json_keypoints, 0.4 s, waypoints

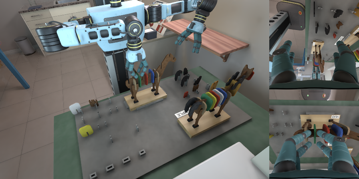R 409 -43 1013, 1 2 -100, -1 100 2, 14, tips 19 -15 131, 19 15 131, -19 15 131, -19 -15 131. L 341 304 1035, 6 -42 -91, 99 14 0, 112, tips 19 66 131, 19 -66 131, -19 -66 131, -19 66 131. Base. Camera 922 -252 1419, -69 25 -68, 40 91 -7
{"right": {"points": [407.5, -44.9, 1133.1, 409.0, -59.4, 1012.8, 408.6, -25.7, 1013.5], "thumb": [18.7, -14.9, 130.8], "index": [18.6, 15.0, 130.6], "middle": [-18.6, 15.0, 131.3], "ring": [-18.6, -14.7, 131.3]}, "left": {"points": [333.7, 354.2, 1144.2, 406.0, 313.4, 1035.3, 275.6, 294.8, 1035.4], "thumb": [18.6, 66.0, 131.1], "index": [18.6, -66.1, 131.0], "middle": [-18.6, -66.1, 131.0], "ring": [-18.6, 66.0, 131.1]}, "base": [0.0, 0.0, 0.000]}

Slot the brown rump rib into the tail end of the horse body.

{"right": {"points": [393.3, -94.5, 1162.2, 398.5, -111.9, 1041.9, 388.4, -73.6, 1042.5], "thumb": [18.7, -18.0, 131.8], "index": [18.6, 18.0, 131.6], "middle": [-18.6, 18.0, 131.3], "ring": [-18.6, -17.7, 131.3]}, "left": {"points": [333.4, 354.2, 1144.2, 405.7, 313.4, 1035.4, 275.3, 294.8, 1035.4]}}
